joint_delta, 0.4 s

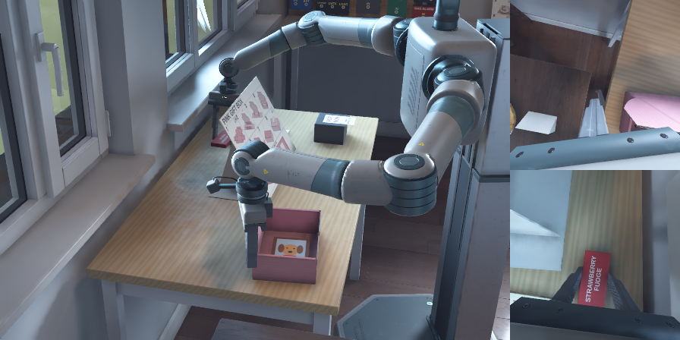R joints 81 57 -110 61 117 -58 -75, 657 -536 16, 9 25 -96, 94 -35 0, 59. L joints 75 65 -81 99 83 -87 40, 576 451 133, 0 0 -100, 9 -100 0, 0. Torso joints 709. Base. Camera 607 1738 1000, -3 -90 -44, -100 3 0

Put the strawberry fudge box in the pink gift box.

R523512501520488482516490 L500500500501500500500504 B500500500
